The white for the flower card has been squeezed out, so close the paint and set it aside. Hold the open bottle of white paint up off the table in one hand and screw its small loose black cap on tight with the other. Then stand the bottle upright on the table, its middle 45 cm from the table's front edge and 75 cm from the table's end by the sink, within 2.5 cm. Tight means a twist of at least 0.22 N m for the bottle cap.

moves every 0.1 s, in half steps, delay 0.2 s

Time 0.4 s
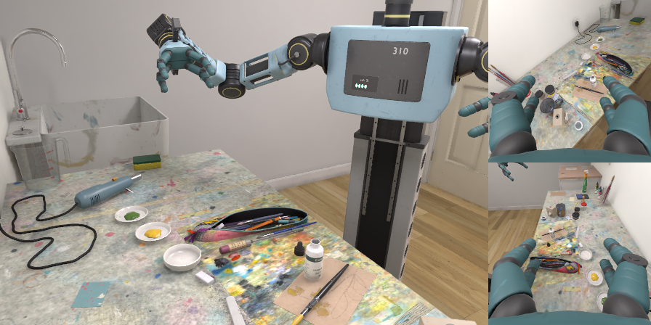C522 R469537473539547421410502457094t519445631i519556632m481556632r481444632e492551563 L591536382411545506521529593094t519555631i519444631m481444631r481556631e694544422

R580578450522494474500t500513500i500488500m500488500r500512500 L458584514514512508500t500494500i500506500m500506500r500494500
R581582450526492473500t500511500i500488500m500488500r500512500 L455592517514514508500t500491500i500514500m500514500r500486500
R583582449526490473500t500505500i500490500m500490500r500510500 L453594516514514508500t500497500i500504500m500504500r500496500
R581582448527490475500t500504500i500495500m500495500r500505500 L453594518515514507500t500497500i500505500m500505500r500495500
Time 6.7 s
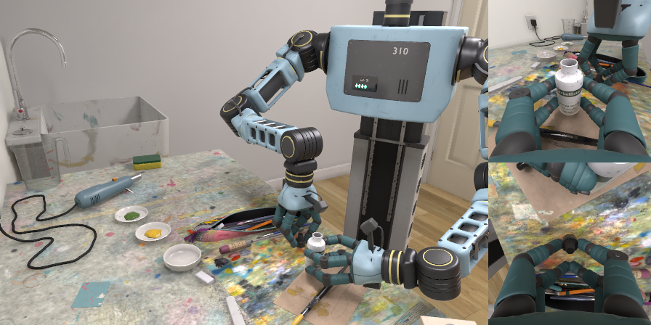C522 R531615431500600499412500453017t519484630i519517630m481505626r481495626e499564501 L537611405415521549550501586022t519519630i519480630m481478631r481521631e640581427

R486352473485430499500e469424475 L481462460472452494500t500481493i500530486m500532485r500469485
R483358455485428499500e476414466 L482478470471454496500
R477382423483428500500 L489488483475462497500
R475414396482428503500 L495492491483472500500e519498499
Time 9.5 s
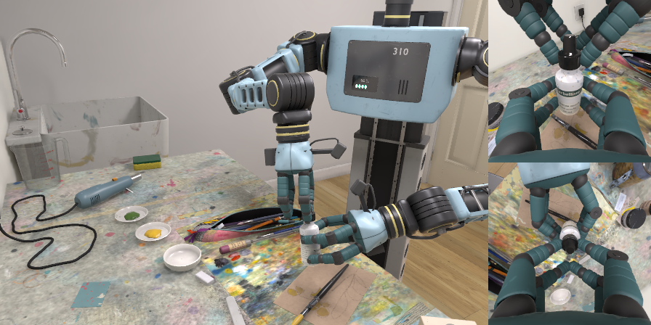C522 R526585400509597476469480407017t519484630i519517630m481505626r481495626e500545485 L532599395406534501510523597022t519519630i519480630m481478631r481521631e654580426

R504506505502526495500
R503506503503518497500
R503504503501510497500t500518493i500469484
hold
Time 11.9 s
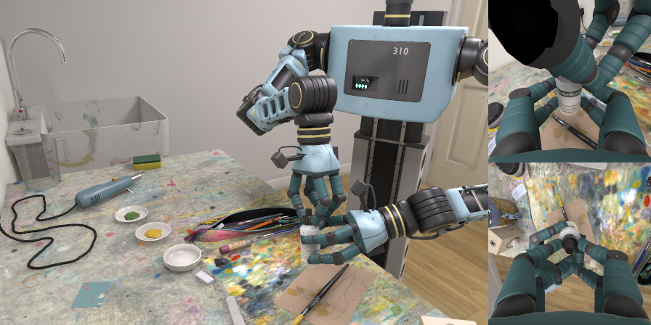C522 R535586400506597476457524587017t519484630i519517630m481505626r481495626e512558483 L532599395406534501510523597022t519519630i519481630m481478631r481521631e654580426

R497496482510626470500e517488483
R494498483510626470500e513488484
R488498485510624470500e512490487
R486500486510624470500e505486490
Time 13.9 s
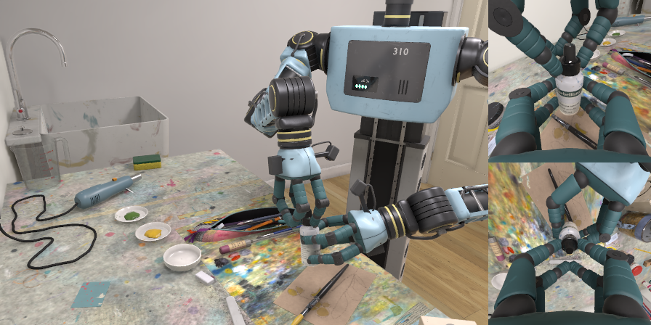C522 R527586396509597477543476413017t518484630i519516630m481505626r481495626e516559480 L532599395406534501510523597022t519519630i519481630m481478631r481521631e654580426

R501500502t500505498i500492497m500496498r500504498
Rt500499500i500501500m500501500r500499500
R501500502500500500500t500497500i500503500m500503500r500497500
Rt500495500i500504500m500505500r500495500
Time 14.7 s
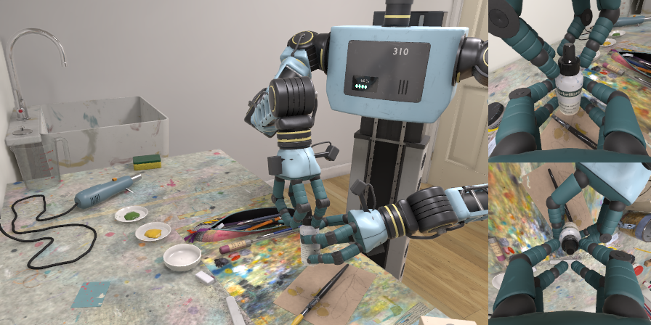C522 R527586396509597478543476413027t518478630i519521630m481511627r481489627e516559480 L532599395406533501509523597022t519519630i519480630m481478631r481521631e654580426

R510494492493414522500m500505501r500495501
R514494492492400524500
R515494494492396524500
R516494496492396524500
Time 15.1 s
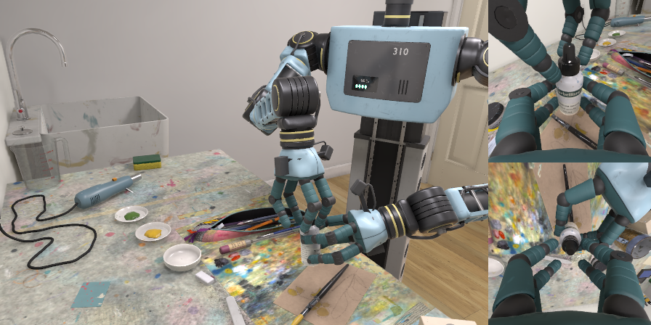C522 R528586394508597478570479432031t518476631i519524631m481522631r481478631e515556479 L532599395406534501510523597022t519519630i519480631m481478631r481521631e654580426

R516494498490396523500
R518494502490396523500
R517494506490398523500
R516496509492400524500
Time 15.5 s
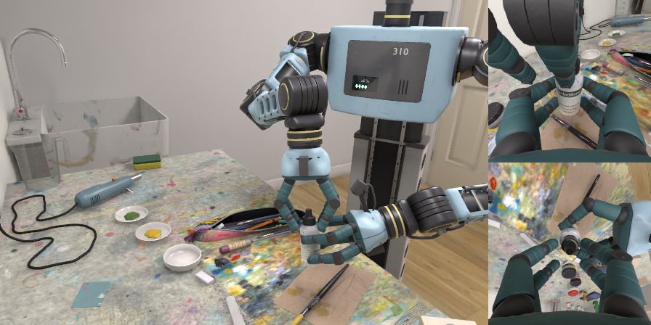C522 R530585393507597478599490487031t518476631i519524631m481523631r481477631e514552478 L532599395406534501510523597022t519519630i519480631m481478631r481521631e654580426

R514498510491404523500e494496502
R512498508494422517500
R509498507496446512500
R505498507498470507500
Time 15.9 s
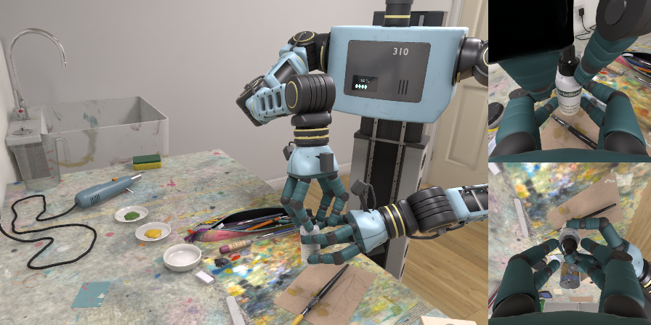C522 R533585394507597477589505546031t518476631i519524631m481524631r481476631e511550479 L532599395406534501510523597022t519519630i519480631m481478631r481521631e654580426

hold
hold
hold
R500500500t500506500i500493500m500495501r500505501
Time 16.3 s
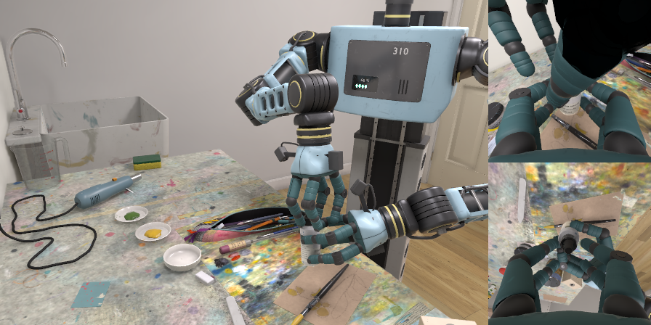C522 R534585395507597477574510566031t518476631i519524631m481524631r481476631e511550479 L532599395406534501510523597022t519519630i519480631m481478631r481521631e654580426

Rt500512500i500487500m500489501r500511501
Rt500511500m500488500r500511500
Rt500503499i500494498m500495498r500505498
R499500503499508498500t500514493i500477488m500482490r500518490
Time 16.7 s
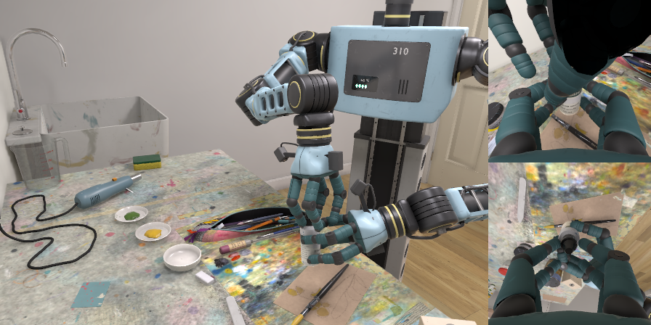C522 R534585394507597477574510566021t518482632i519518632m481520631r481481631e511550479 L532599395406534501510523597022t519519630i519480631m481478631r481521631e654580426

R498500501500516496500t500524486i500463476m500470480r500530480
R496498500502530493500t500527484i500461472m500470478r500530478
R495498498503538490500t500528483i500459470m500474480r500527480
R495498498505544490500m500474480
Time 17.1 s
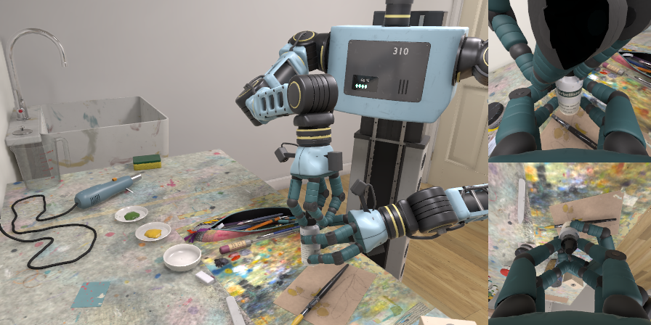C522 R534585394507597477577509563017t518483631i519516631m481505626r481495626e511551479 L532599395406533501509523597022t519519630i519480631m481478631r481521631e654580426

R493498498505546490500i500458469
R494498500505548490500t500527485
R492498501502548489500
R492498501502548489500
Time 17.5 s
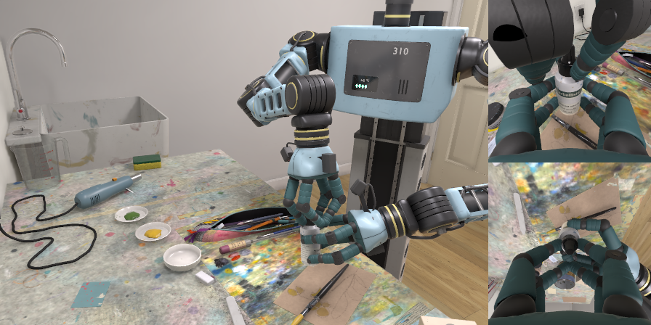C522 R533585393508597478590503543016t518484630i519516631m481505626r481495626e512551478 L532599395406533501510523597022t519519630i519480631m481478631r481521631e654580426

R492498501502548489500
R492498501505548490500
R493498503505548490500
R493498503505546490500
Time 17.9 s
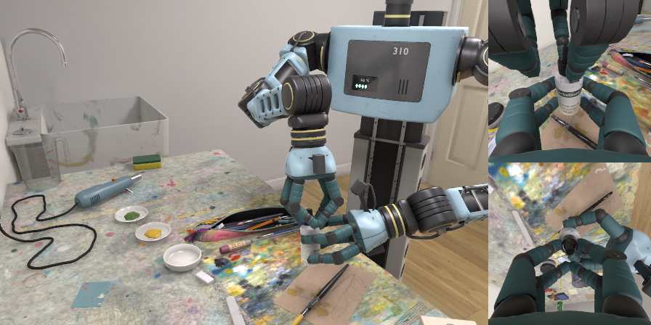C522 R532585393508597477599495516016t518484630i519516631m481505626r481495626e513552478 L532599395406533501510523597022t519519630i519480631m481478631r481521631e654580426

R493498503505546490500
R493498503503538490500
R495498504502532493500
R495498504502526495500
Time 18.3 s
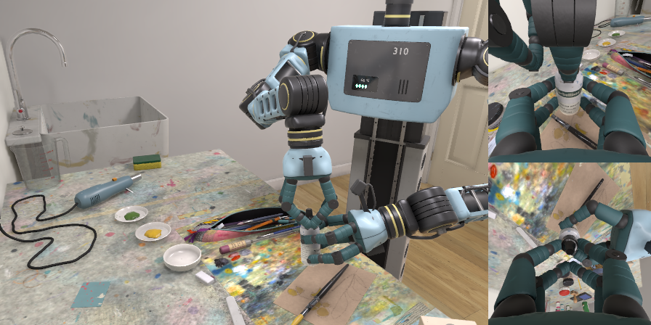C522 R530585393508597478599489488016t518484630i519516631m481505626r481495626e514552478 L532599395406534502510523597022t519519630i519480631m481478631r481521631e654580426

R495498504502524495500
R495498504502522495500
R495498504502522495500
R497498503501518497500
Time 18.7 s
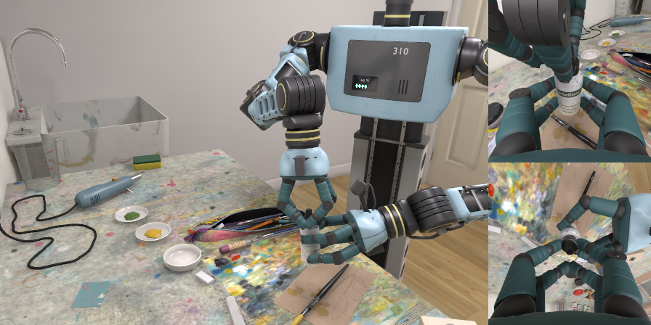C522 R530585393508597478594485470016t518484630i519516631m481505626r481495626e514553478 L532599395406534502510523597022t519519630i519480631m481478631r481521631e654580426

R498498505501512497500
R500498504501508497500
R497498503501508497500
R499498503502508499500
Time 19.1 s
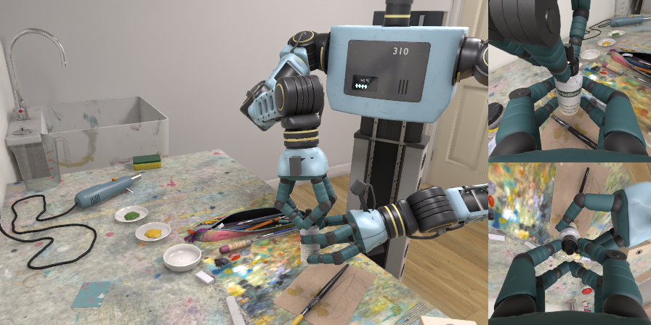C522 R529585393508597478590483461016t517484630i519516631m481505626r481495626e514554479 L532599395406534502510522597022t519519630i519480631m481478631r481521631e654580426

R499498503500510500500
R500498504500510500500 Li500531485
R498498505499510498500
R497498503501508497500
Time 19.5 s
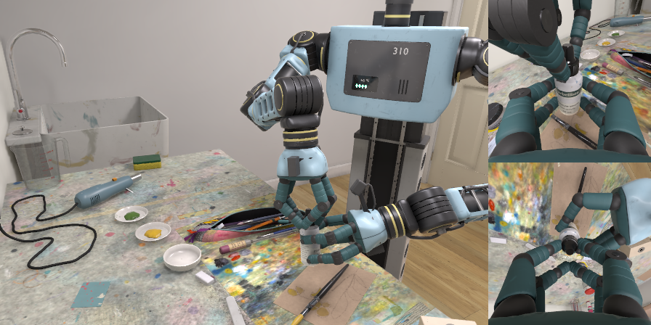C522 R529585393509597478588482457016t517484630i519516631m481505626r481495626e514554479 L532599395406534502510522597022t519518629i519480631m481478631r481521631e654580426

R497498503501508497500t502527485i499458468
R499498503501508497500i499458468
R499498503501508497500i499458468
R501498502500500500500i499458468 L501498502500500500500t500482493i500531484m500533484
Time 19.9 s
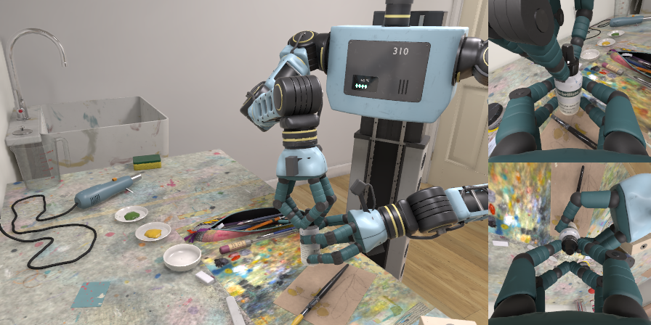C522 R529585394509597478586481453016t517484630i519516631m481505626r481495626e514554479 L532599395406534502510523597022t519518629i519480631m481478631r481521631e654580426

Ri499458468
Ri498458468
Ri498458468
Rt501527486i498458468
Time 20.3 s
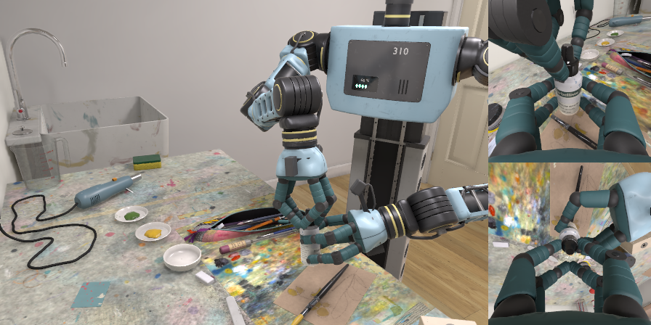C522 R529585393509597478586481452016t518484630i519516631m481505626r481495626e514554479 L532599395406534503511522597022t519518629i519480631m481478631r481521631e653579425

Rt501522489i498464476m500478485r500522485
R500498504t500509497i499484494m500491495r500509495
Rt500499500i500501500m500501500r500499500
Rt500497500i500503500m500503500r500497500
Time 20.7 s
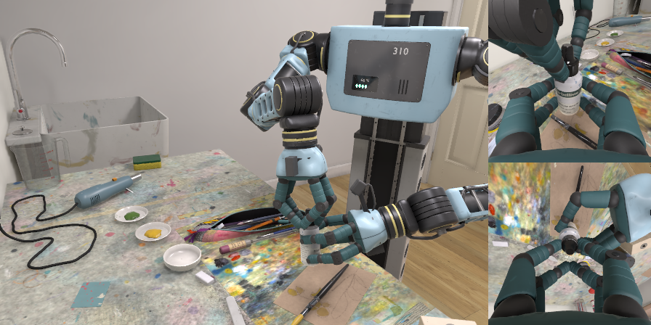C522 R529585393509597478586481453016t518484630i519516631m481505626r481495626e514554479 L532599395406534503511522597022t519518629i519480631m481478631r481521631e653579425

Rt501496500i500504500m500504500r500496500
Rt501492501i500507500m500512503r500488503
Ri500508500m500514504r500486504
R501498502494500502500t500497501i500504500m500513504r500487504 L501498504502498499500
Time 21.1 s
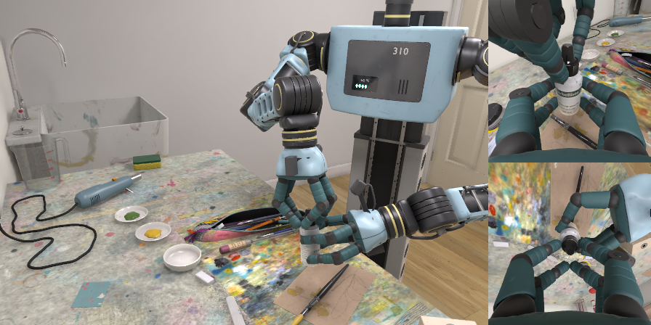C522 R529585394509597478586481452023t518481630i519520631m481508626r481492626e514554479 L532599395406534503511522597022t519518629i519480631m481478631r481521631e654580426

R501498504491502505500t500499500m500509502 L502498506506498498500
R502498506484504508500m500505501r500495501 L503498507510498494500
R503496507479504512500m500503501r500497501 L503498507514496492500
R501496508475504514500 L504498509516496492500
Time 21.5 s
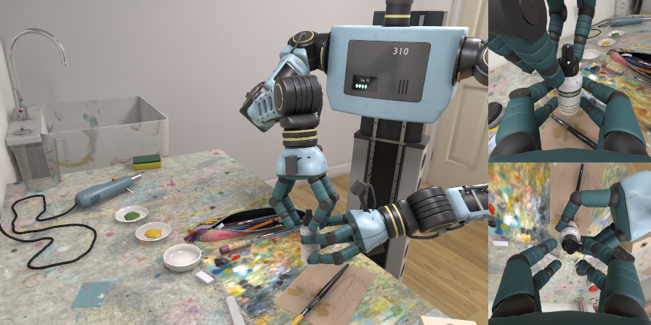C522 R528585393508597475586481452035t518475631i519526631m481522630r481478630e513555480 L532599395406534502510521597022t519518629i519480631m481478631r481521631e654580426

R501494508475504514500 L504498509516496492500
R503496507475506514500r500499500 L504498509515498490500
R503496507477506513500 L503498507515498490500
R502496506480504510500 L503498507512498493500
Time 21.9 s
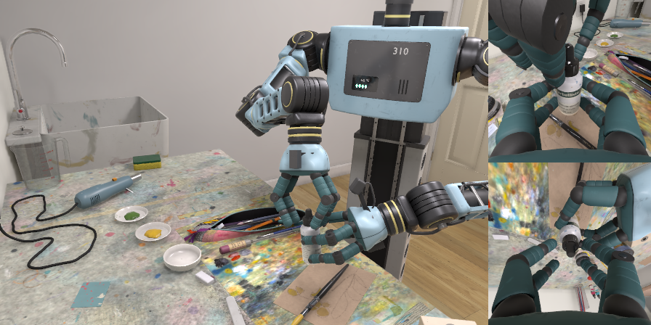C522 R529584394500593463586481452035t518474631i519526631m481525631r481475631e511559484 L533599396408538503509512599022t519518629i519480631m481478631r481521631e654579425

R501498504486502508500 L502498506509498496500
hold
hold
hold
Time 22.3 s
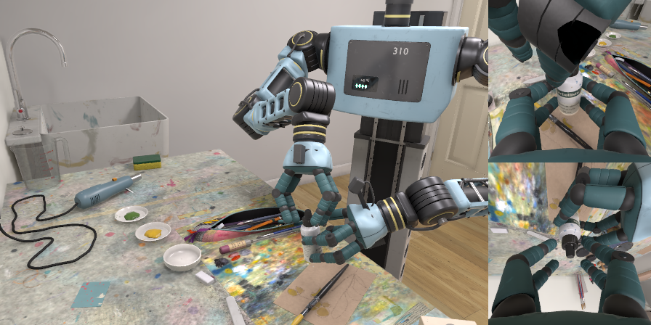C522 R529584394492587452586481452035t518474631i519526631m481525631r481475631e509563489 L533599397410542506508503600022t519518629i519480631m481478631r481521631e654579424

hold
hold
hold
R499498503t500507500i500492500m500493500r500507500
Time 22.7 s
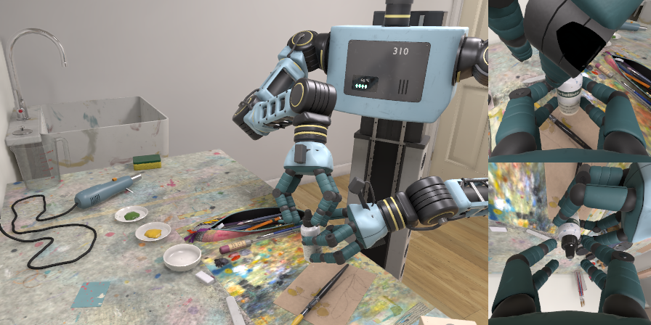C522 R529584394492587451586481452035t518474631i519526631m481525631r481475631e509563489 L533599397410542506508503600022t519518629i519480631m481478631r481521631e653579424

Rt500511500i500487500m500488500r500512500
R498498501t500512500i500488500m500488500r500512500
Rt500503499i500493498m500493498r500506498
Rt500513494i500476488m500480490r500520490
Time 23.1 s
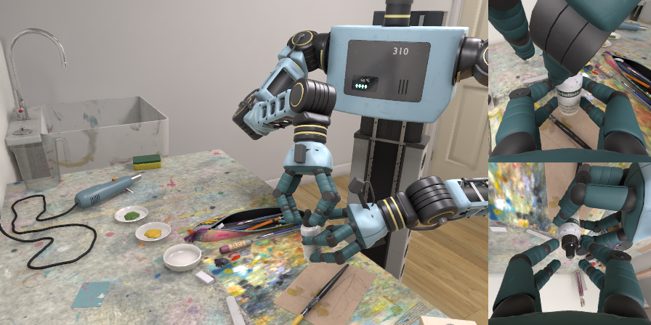C522 R529584394492587451586481452024t518480631i519520632m481520631r481480631e509563489 L533599397410542506508503600022t519518629i519480631m481478631r481521631e653579424

Rt500523487i500462475m500468478r500532479
Rt500527485i500459472m500468476r500532477
Rt500527485i500459471
Rt500521489i500465478m500479486r500521486
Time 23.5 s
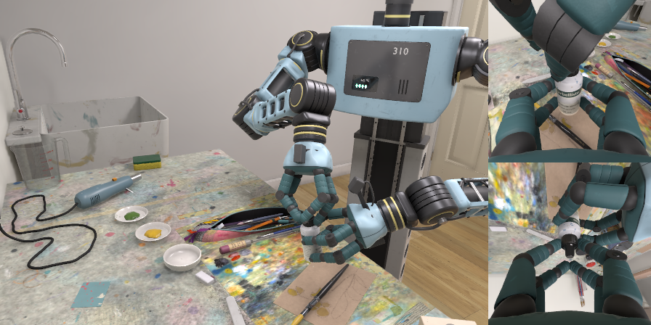C522 R529584394492587451586481452017t518484630i519517631m481505626r481494626e509563489 L533599397410542506508503600022t519518629i519480631m481478631r481521631e653579424

Rt500516492i500471484m500485491r500515491 Lt500486495i500523490m500526490r500476490
Rt500516493i500472485m500486492r500514492 Lt500495499i500508498m500509498r500491498
Rt500512495i500477489m500491495r500509495 L503498503t500501500i500499500m500499500r500501500
Ri500479490m500492496r500508496 Lt500503500i500497500m500497500r500503500
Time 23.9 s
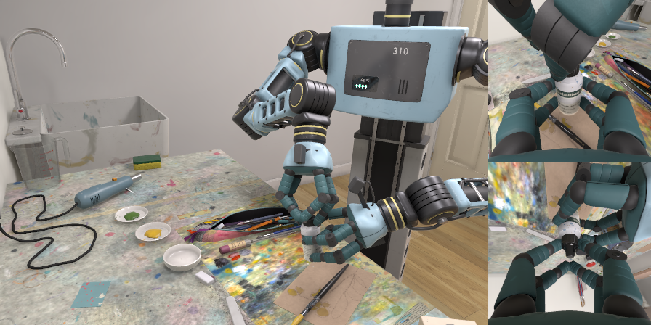C522 R529584394492587451586481452016t518484630i519517631m481505626r481495626e509563489 L533599397410542506508503600022t519519629i519480631m481478631r481521631e653579424

Rt500511496i500480490m500493496r500507496 Lt500504500i500495500m500495500r500504500
Lt500518500i500482499m500484499r500517499
Rm500492496 L501498502t500529501i500471499m500474499r500527499
L503496501i500475500r500524500
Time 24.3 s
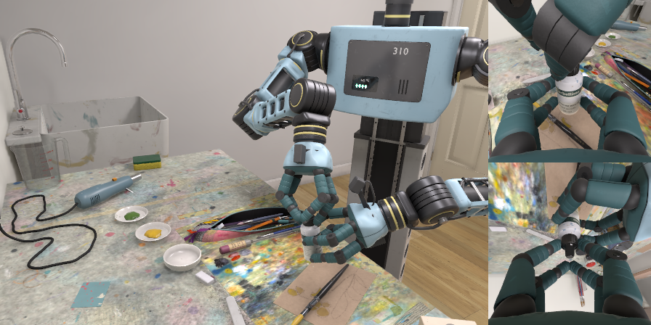C522 R529584394492587451586481452017t518483630i519517631m481505626r481494626e509563489 L533599397410542506508503600029t519522630i519476631m481474632r481525631e654579424

L505496502i500485500
L511494502m500494500r500506500
L515492501
L520490501
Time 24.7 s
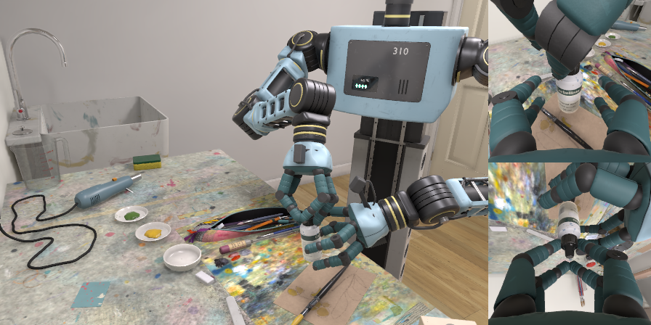C522 R528584394492587451586481452017t518483630i519516630m481506626r481494626e509563489 L534598397410542506508503600083t519550631i519450631m481451631r481550631e654578424

R497498503 L524486501
R478498500 L529484502
R454498496500502504500 L534482500499500498500
R418498493501502508500 L542474499500500496500
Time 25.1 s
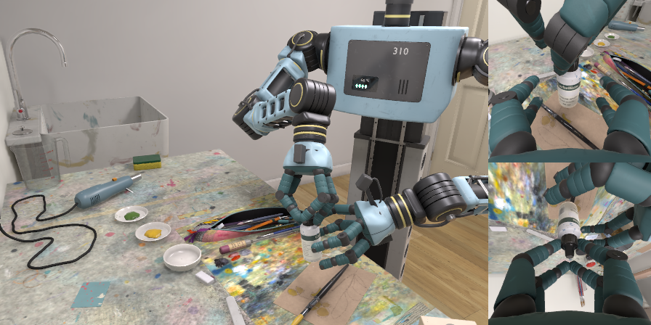C522 R528584394492587451586481452017t518483630i519516630m481506626r481494626e509563489 L537597397410542506507503600086t519551631i519449631m481448631r481551631e657578424

R393496489500502511500 L553466499500500494500
R375496488501500513500 L568454498499500487500
R371494487499500513500t500513495i500478490m500490495r500510495 L577448499498500484500
R369496488499500515500t500517493i500473487m500486492r500514493 L570454499499502481500
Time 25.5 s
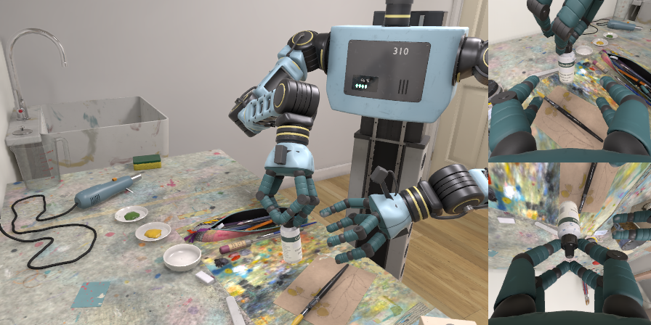C522 R517584393488587452586485452017t518483630i519516630m481506626r481494626e506561490 L544593396410544505507502600086t519551631i519448631m481448631r481551631e664575424

R369496488499502515500t500520491i500469483m500482489r500518489 L556464500499502481500
R367500489499502515500t500522489i500466479m500478485r500521486 L536476499500502483500
R369506488501502515500t501525487i500462475m500475482r500525483 L522486500499500487500
R374524490501502513500t501527485i500459471m500472478r500528479 L511492500
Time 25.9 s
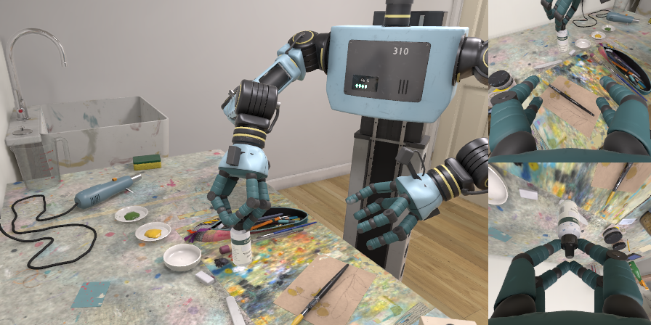C522 R494583390482586452587492452017t518483630i519516630m481505626r481494626e501556491 L556586396415553505508503600086t519551631i519448631m481448631r481551631e673568421

R384542493501502513500
R409564498
R438576500499500509500t499526486
R467574504
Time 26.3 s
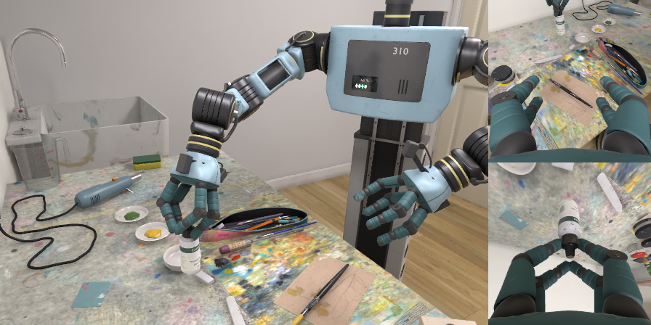C522 R472587388475584453587498451015t519484629i519516630m481505626r481495626e500551489 L559584395418558505508502600086t519551631i519448631m481448631r481551631e674566420

R485560506
R496538506 L501498504
R500522504t501521490i500465478m500478485r500521486
Rt501515494i500472485m500485491r500514492
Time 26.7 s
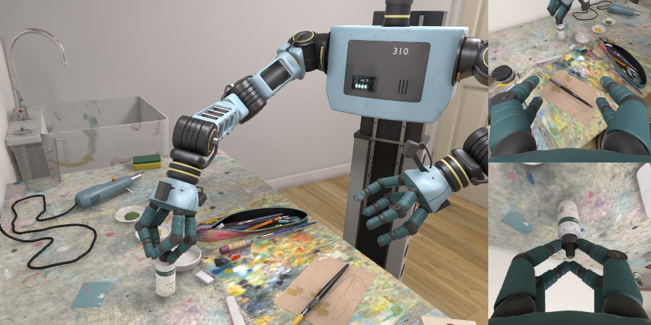C522 R463599388472584452587501451015t518484629i519516630m481505626r481495626e502552487 L559584395418558505508502600086t519551631i519448631m481448631r481551631e675566420

Rt500510497i500480491m500493497r500506497
hold
Rr500507496
Rt500513495i500478490m500490495r500510495
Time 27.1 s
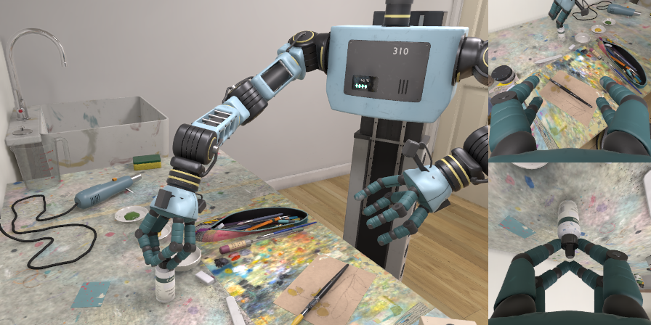C522 R463602388472583452587501451017t519483629i519516630m481505626r481494626e503553487 L559584396418557505508502600086t519551631i519448631m481448631r481551631e675566420

Rt500517493i500474486m500486491r500514492
Rt500520491i500470483m500482488r500518489
Rt500521490i500468481m500480486r500520487
Rt500510496i500484493m500490495r500510495
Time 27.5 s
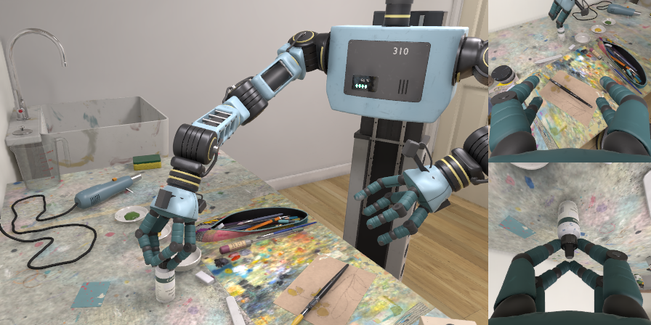C522 R463602388472583452587501451017t518483630i519516630m481505627r481494626e503553487 L559584396418557505508502600086t519551631i519448631m481448631r481551631e675566420

R501502502t500499500i500501500m500501500r500499500
Rt500497500i500503500m500503500r500497500
Rt500496500i500504500m500504500r500496500
Rt500488501i500511501m500517503r500485503
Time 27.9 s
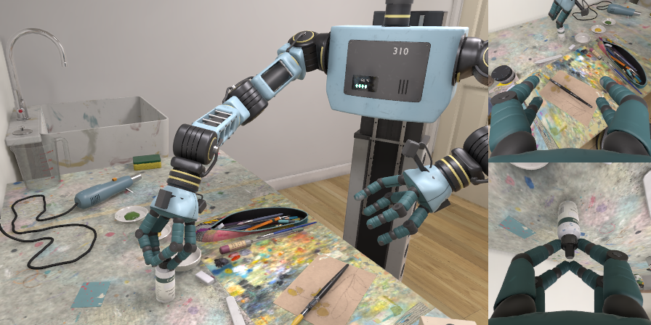C522 R463602388472583452587501451018t518483630i519517630m481506627r481493627e503553487 L559584396418557505508502600086t519551631i519448631m481448631r481551631e675566420

R501498504t501473501i500523500m500531504r500471504
R502494506t501478501m500530504r500471504
R503490507t500489500i500515500m500521502r500479502
R504488509i500507500m500511500r500489500
